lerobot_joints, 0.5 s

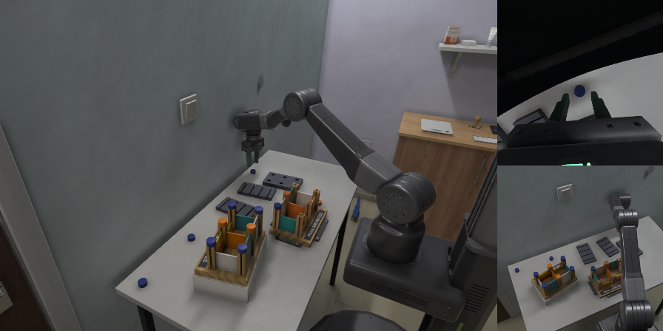R joints 23 73 33 0 73 -7, 709 -340 56, 0 0 -100, -27 -96 0, 41. Torso joints 463. Base. Camera 121 838 747, 41 -78 -47, -89 -46 1
{"j1.pos": 22.5, "j2.pos": 73.4, "j3.pos": 33.4, "j4.pos": 0.0, "j5.pos": 73.3, "j6.pos": -6.9, "grip.pos": 37, "t1.pos": 462.7, "forward.pos": 0.0, "left.pos": 0.0, "turn_left.pos": 0.0}

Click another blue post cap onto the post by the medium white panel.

{"j1.pos": 22.5, "j2.pos": 73.8, "j3.pos": 33.5, "j4.pos": 0.0, "j5.pos": 72.6, "j6.pos": -6.9, "grip.pos": 37, "t1.pos": 462.7, "forward.pos": 0.0, "left.pos": 0.0, "turn_left.pos": 0.0}
